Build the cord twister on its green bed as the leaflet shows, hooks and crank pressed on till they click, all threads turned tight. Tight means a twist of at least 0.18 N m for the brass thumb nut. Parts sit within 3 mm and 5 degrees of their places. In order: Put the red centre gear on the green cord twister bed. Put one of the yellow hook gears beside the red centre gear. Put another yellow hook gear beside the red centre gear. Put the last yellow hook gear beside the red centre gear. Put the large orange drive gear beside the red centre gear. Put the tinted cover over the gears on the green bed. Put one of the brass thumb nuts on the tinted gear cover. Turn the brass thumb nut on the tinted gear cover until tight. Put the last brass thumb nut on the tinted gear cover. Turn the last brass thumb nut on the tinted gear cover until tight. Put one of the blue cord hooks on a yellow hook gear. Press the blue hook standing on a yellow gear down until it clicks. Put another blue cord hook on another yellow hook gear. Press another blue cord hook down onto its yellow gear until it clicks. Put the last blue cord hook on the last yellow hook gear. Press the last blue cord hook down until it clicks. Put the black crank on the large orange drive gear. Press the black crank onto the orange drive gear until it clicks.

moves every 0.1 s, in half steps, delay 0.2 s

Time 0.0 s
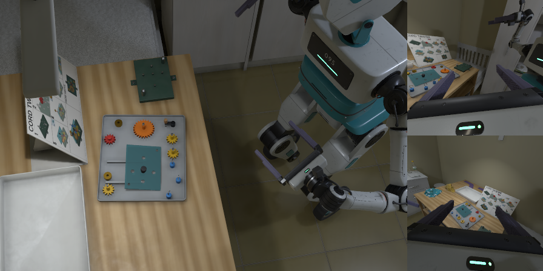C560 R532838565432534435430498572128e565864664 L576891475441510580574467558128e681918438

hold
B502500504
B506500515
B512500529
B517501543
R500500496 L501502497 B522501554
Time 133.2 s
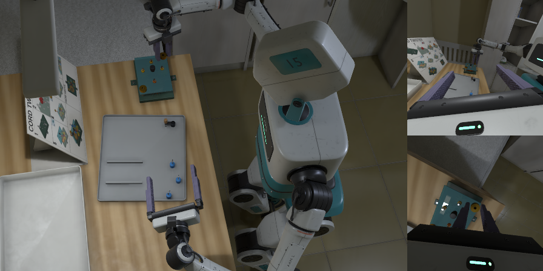C560 R486942589500600500581500559034e558880608 L498891443488510599593467515128e571918359

R500500500498392501500
R500500500498392501500
R500500500500390500500e501492502
R500500500501390502500
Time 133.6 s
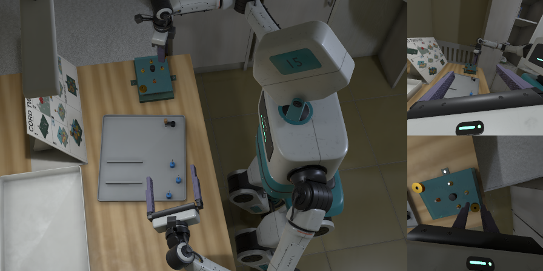C560 R486942589500600500511500599034e558880608 L498891443488510599593467515128e571918359

R500500500500392500500
R502500499500392500500
R500500500500390500500
R500500500500390500500
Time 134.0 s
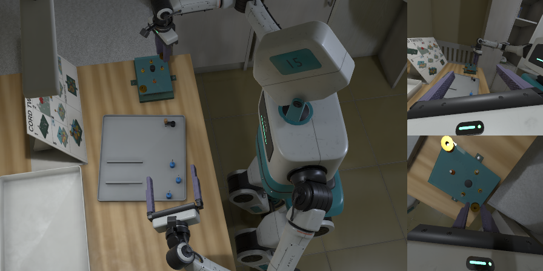C560 R486942589500600500434500575034e558879608 L498891443488510599593467515128e571918359

R500500500500392500500
R500500500500392500500
R500500500500390500500
R500500500500390500500
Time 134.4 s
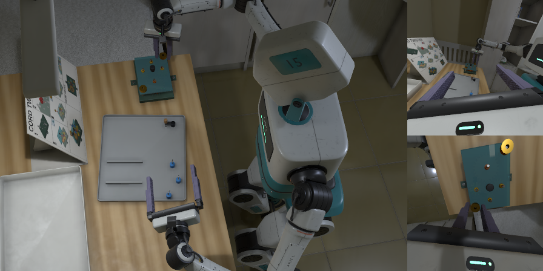C560 R486942589500600500400500501034e559879608 L498891443488510599593467515128e571918359

R500500500500392500500
R500500500500392500500
R500500500500390500500
R500500500501396502495
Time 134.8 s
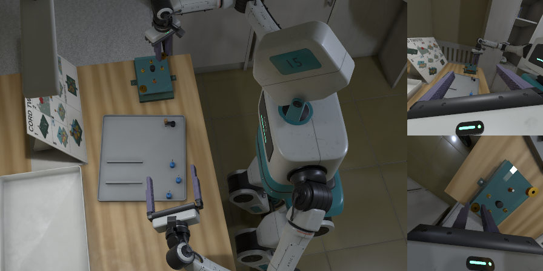C560 R486942589500600499432499426034e559879608 L498891443488510599593467515128e571918359

R500500500503430501500
R500500500502468499500
R499500498500488500500
R500500500500498500495
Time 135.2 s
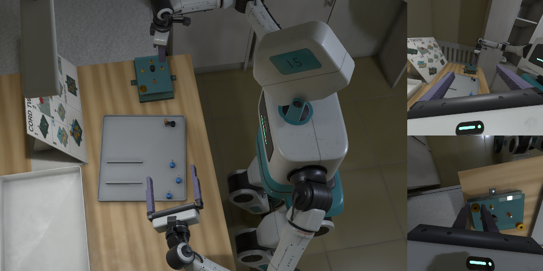C560 R486942589500600500489500401032e559880609 L498891443488510599593467515128e571918359

hold
R500500500500500500500
hold
R500500500500500500495
hold
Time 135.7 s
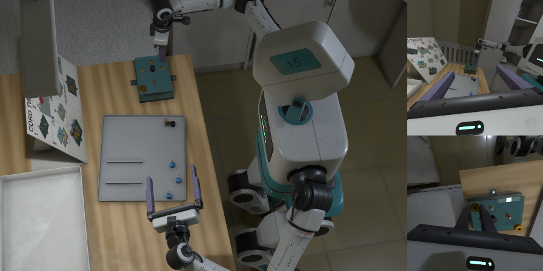C560 R486942589500600500492500400027e558880608 L498891443488510599593467515128e571918359

hold
R500500500500546500500e501490502
R500500500500594500500
R500500500500608500500
R500500500500608500500
R500500500498610501500
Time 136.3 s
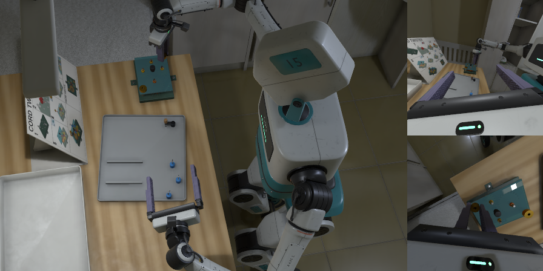C560 R486942589500600500449500414027e558879608 L498891443488510599593467515128e571918359

R500500500498610501500
R500500500500608500500
R500500500500608500500
R500500500500610500500
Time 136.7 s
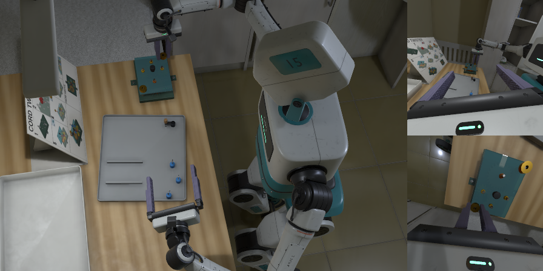C560 R486942589500600500402500480027e558879608 L498891443488510599593467515128e571918359

R500500500500610500500
R500500500498610501500
R500500500500610500500
R500500500500608500500
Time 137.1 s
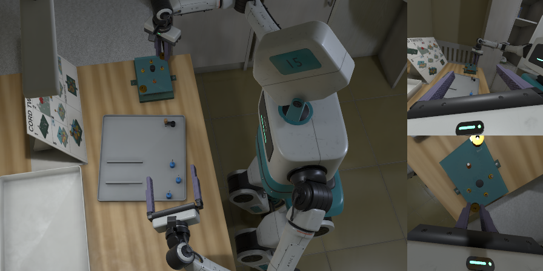C560 R486942589500600500420500559027e558879608 L498891443488510599593467515128e571918359

R500500500500608500500
R500500500500610500500
R500500500500610500500
R500500500500608500500
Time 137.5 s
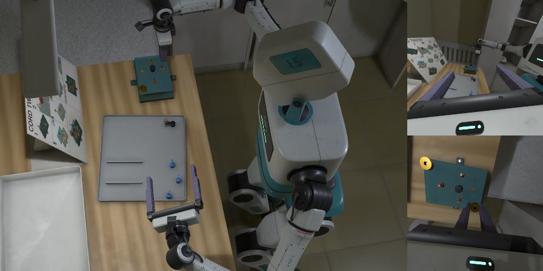C560 R485942589500600500490500600027e558880608 L498891443488510599593467515128e571918359

R500500500500608500500
R500500500500610500500e501492502
R500500500500610500500
R500500500500610500500
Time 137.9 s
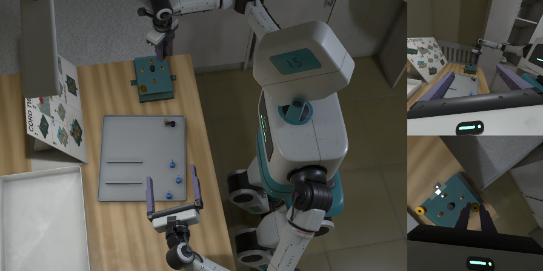C560 R485942589500600500567500574027e558880608 L498891443488510599593467515128e571918359

R500500500500610500500
R500500500500608500500
R500500500500608500500
R500500500500610500500
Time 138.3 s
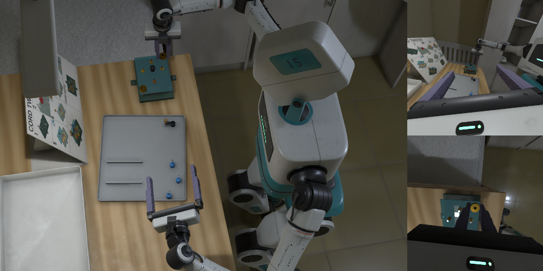C560 R486942589500600500600500500027e558880608 L498891443488510599593467515128e570918359

R500500500500604500510
R500500500500570500507
R500500500500534500500
hold
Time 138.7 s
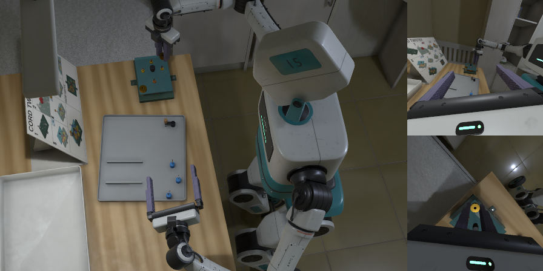C560 R486942589500600500571500430027e558880608 L498891443488510599593467515128e570918359

hold
hold
hold
hold
R500500500500454500500
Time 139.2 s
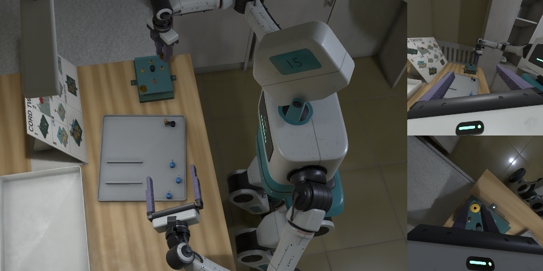C560 R486943589500600500565500424034e558880608 L498891443488510599593467515128e570918359

R500500500500408500500
R500500500500392500500
R500500500500392500500
R500500500500392500500
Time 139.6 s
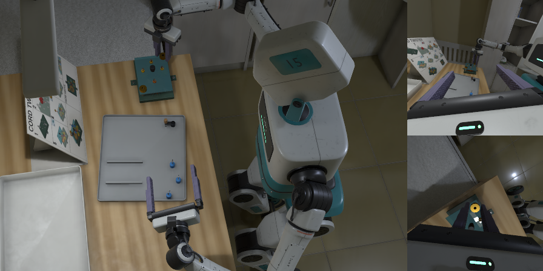C560 R486943589500600500591500459034e558880608 L498891443488510599593467515128e570918359

R500500500500390500500
R500500500500390500500
R500500500500392500500
R500500500500392500500
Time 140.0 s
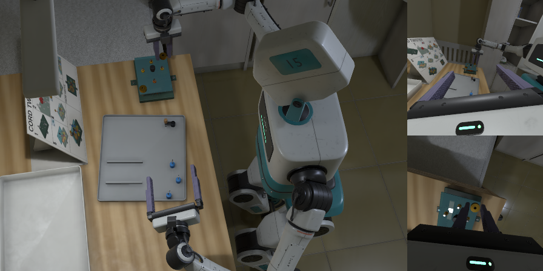C560 R486943589500600500591500541034e558880608 L498891443488510599593467515128e570918359

R500500500500390500500e504490502
R500500500500390500500
R500500500498392501500
R500502500500392500500
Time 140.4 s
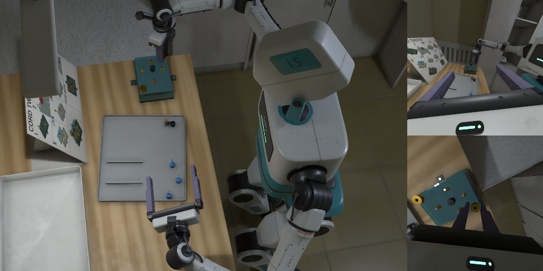C560 R486942589500600500531500595034e558880608 L498891443488510599593467515128e571918359

R501500502500390500500
R500500500500390500500
R500500500500392500500
R500500500500392500500
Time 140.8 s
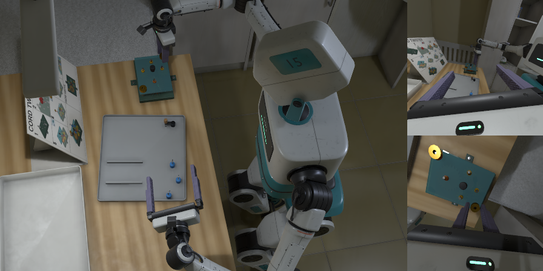C560 R486943589500600500450500587034e558879608 L498891443488510599593467515128e571918359

R500500500500390500500
R500500500500390500500
R500500500500390500500
R500500500500392500500
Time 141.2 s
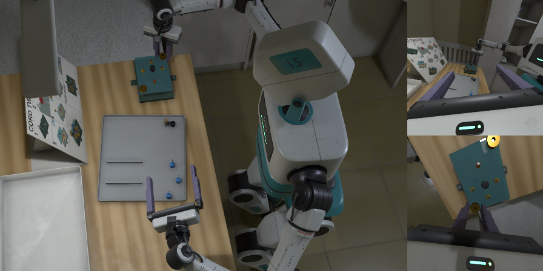C560 R486943589500600500402500521034e558879608 L498891443488510599593467515128e571918359

R500500500500392500500
R500500500500390500500
R500500500500390500500
R500500500502392499500
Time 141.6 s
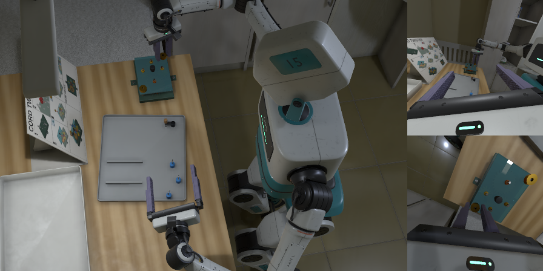C560 R485943589500600500419499442034e558880608 L498891443488510599593467515128e571918359

R500500500502398499495
R500500500500430500500
R500500500500466500500
R500500500500488500500
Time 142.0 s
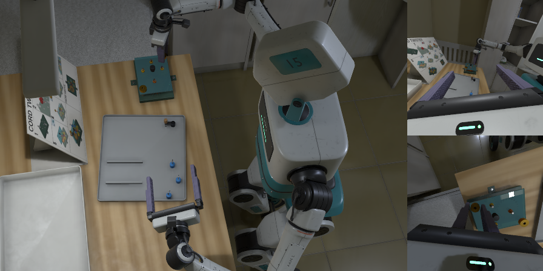C560 R485943589500600500483500402034e558880608 L498891443488510599593467515128e571918359

R500500500500498500495
R500500500
hold
hold
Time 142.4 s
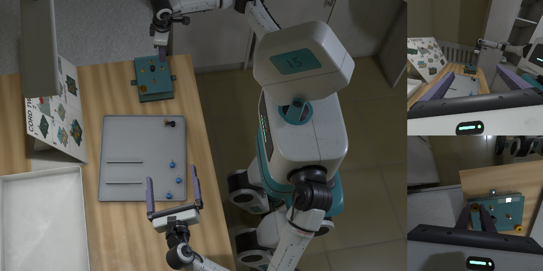C560 R486943589500600500492500400027e558880608 L498891443488510599593467515128e571918359

R500500500500500500495
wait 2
R500500500500546500500
R500500500500592500500e501492502
R500500500500608500500
R500500500500610500500
R500500500500610500500
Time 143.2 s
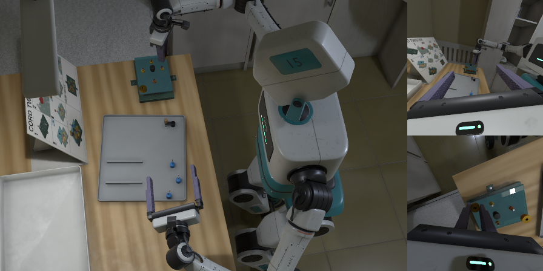C560 R486943589500600500458500409027e558879608 L498891443488510599593467515128e571918359

R500500500500608500500
R500500500500608500500
R500500500500610500500
R500500500500610500500
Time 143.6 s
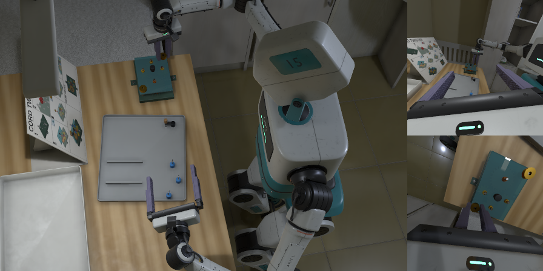C560 R486943589500600500405500470027e558879608 L498891443488510599593467515128e571918359

R500500500500608500500
R500500500500608500500
R500500500500610500500
R500500500500610500500
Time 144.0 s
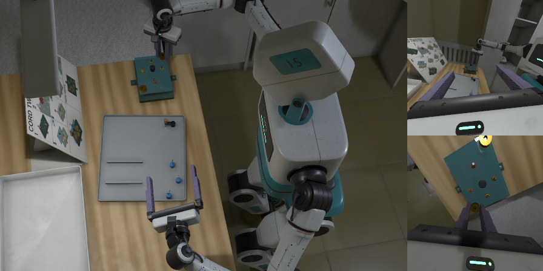C560 R485943589500600500414500550027e558880608 L498891443488510599593467515128e571918359

R500500500500610500500
R500500500500610500500
R500500500500608500500
R500500500500608500500e501492502
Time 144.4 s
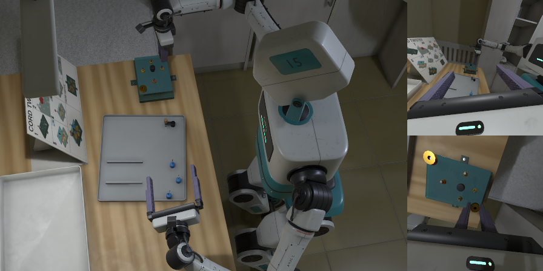C560 R485943589500600500480500598027e558880608 L498891443488510599593467515128e571918359

R500500500500610500500
R500500500500610500500
R500500500500610500500
R500500500500608500500
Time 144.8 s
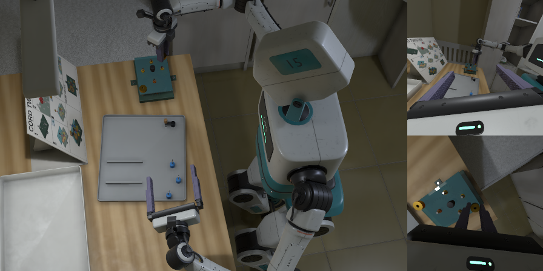C560 R485943589500600500559500581027e558879608 L498891443488510599593467515128e570918359

R500500500500608500500
R500500500500610500500
R500500500500610500500
R500500500500610500500
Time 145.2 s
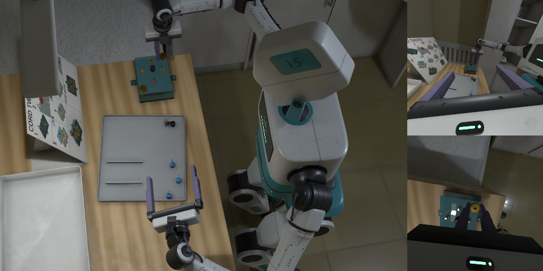C560 R486943589500600500599500510027e558880608 L498891443488510599593467515128e570918359

R500500500500602500510
R500500500500570500507
R500500500500534500500
R500500500500512500500
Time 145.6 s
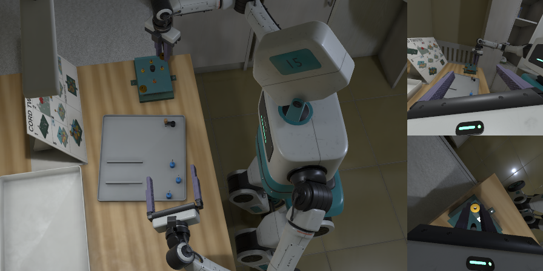C560 R486943589500600500576500435027e558880608 L498891443488510599593467515128e570918359

hold
hold
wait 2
R500500500500454500500
R500500500500406500500
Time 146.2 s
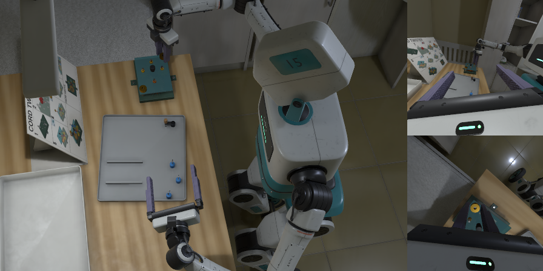C560 R486943589500600500564500423034e558880608 L498891443488510599593467515128e570918359

R500500500500392500500
R500500500500392500500
R500500500500390500500
R500500500500390500500
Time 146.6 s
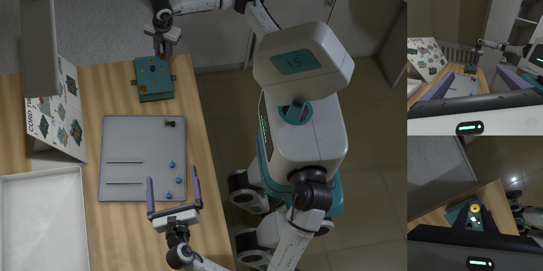C560 R486943589500600500595500469034e558880608 L498891443488510599593467515128e570918359

R500500500500392500500
R500500500500392500500e504490502
R500500500500390500500
R500500500498390501500
